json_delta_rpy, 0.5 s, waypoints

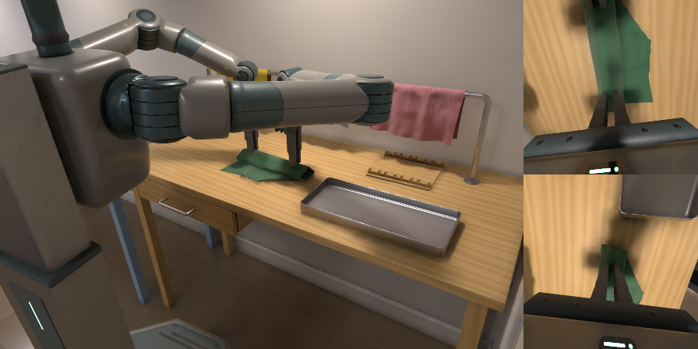R 576 -266 854, 0 0 -100, -98 20 0, 12. L 613 -86 855, 0 0 -100, -98 20 0, 12. Base. Camera -428 -751 1419, 75 46 -48, 48 -87 -8

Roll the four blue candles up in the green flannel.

{"right": {"position": {"x": -28.9, "y": 6.2, "z": -1.9}, "rotation": {"roll": 0.0, "pitch": 0.1, "yaw": 0.0}}, "left": {"position": {"x": -29.2, "y": 6.7, "z": -2.9}, "rotation": {"roll": 0.0, "pitch": 0.1, "yaw": 0.0}}, "base": {"forward": 0.1, "left": 0.0, "turn_left": 0.0}}
